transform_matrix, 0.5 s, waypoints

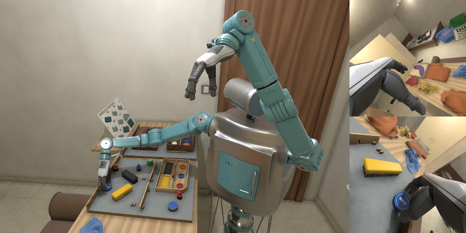R 486 -584 45, 0 0 -100, 81 59 0, 63, tips 15 7 125, 24 86 126, 6 85 125. L 448 7 675, 19 0 -98, -98 0 -19, 96, tips 15 12 123, 21 -106 124, 4 -106 125. Base. Camera 919 335 847, -68 -62 -39, -67 74 -1
right matrix: -0.591 0.806 0.004 0.486 0.806 0.591 0.000 -0.584 -0.002 0.003 -1.000 0.045; gripper: 0.063; thumb: 0.015 0.007 0.125; index: 0.024 0.086 0.126; middle: 0.006 0.085 0.125
left matrix: 0.000 -0.981 0.195 0.448 -1.000 0.000 -0.002 0.007 0.002 -0.195 -0.981 0.675; gripper: 0.096; thumb: 0.015 0.012 0.123; index: 0.021 -0.106 0.124; middle: 0.004 -0.106 0.125
base: 0.000 0.000 0.000

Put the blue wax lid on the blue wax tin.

right matrix: -0.592 0.806 0.005 0.486 0.806 0.592 -0.002 -0.583 -0.005 0.002 -1.000 0.034; gripper: 0.049; thumb: 0.015 0.014 0.125; index: 0.024 0.078 0.126; middle: 0.006 0.076 0.125
left matrix: 0.000 -0.981 0.195 0.447 -1.000 -0.001 -0.002 0.007 0.002 -0.195 -0.981 0.676
